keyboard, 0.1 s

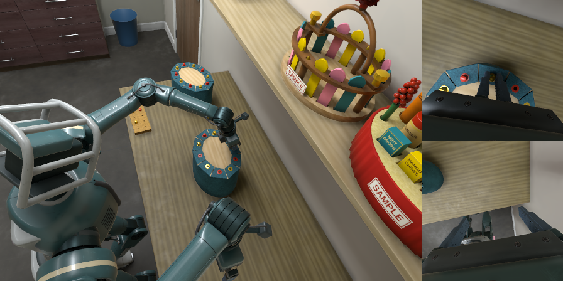R 66 667 182, 0 100 0, 33 0 -94, 110. L 161 897 677, 31 94 12, 34 0 -94, 13. Base. Camera 1080, 6 79 61, 100 -7 0

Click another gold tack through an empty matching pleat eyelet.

L> f3 z13
